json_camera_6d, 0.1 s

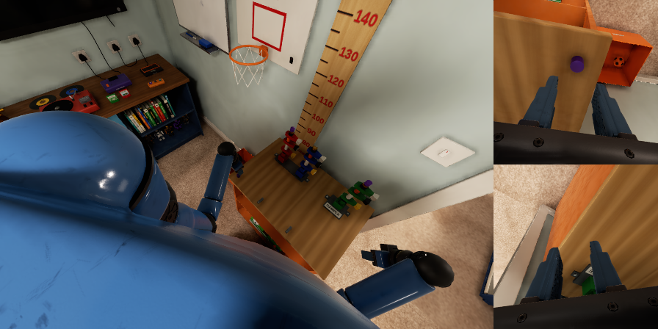R 472 345 630, 2 36 93, -100 -8 5, 36. L -50 28 916, 16 40 90, -65 -64 40, 44. Base. Camera 1593, 0 -53 -85
{"right": {"position": [0.472, 0.345, 0.630], "rotation": [-0.089, 0.928, -0.361, -0.996, -0.076, 0.051], "gripper": 0.036}, "left": {"position": [-0.050, 0.028, 0.916], "rotation": [-0.740, 0.653, -0.161, -0.654, -0.642, 0.400], "gripper": 0.044}, "base": [0.000, 0.000, 0.000]}

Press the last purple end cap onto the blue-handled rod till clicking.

{"right": {"position": [0.473, 0.353, 0.629], "rotation": [-0.104, 0.922, -0.373, -0.994, -0.090, 0.054], "gripper": 0.036}, "left": {"position": [-0.050, 0.028, 0.916], "rotation": [-0.740, 0.653, -0.162, -0.654, -0.642, 0.400], "gripper": 0.044}, "base": [0.000, 0.000, 0.000]}
